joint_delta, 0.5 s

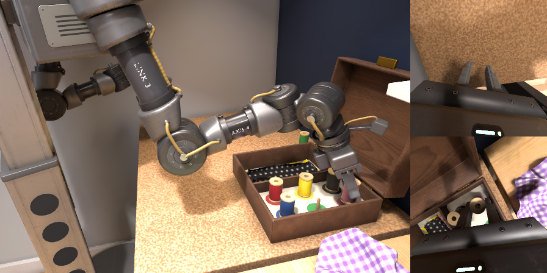R joints 10 8 22 98 53 -86 -37, 457 -538 79, 32 -26 -91, -63 -77 0, 29. L joints -20 -7 -11 128 -15 -99 -20, 305 126 72, 18 -16 -97, -67 -74 0, 31. Torso joints 834. Camera -60 -784 461, 47 76 -44, 83 -55 -6

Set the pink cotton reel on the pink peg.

R505487518492489517492471 L500501499500499500502500
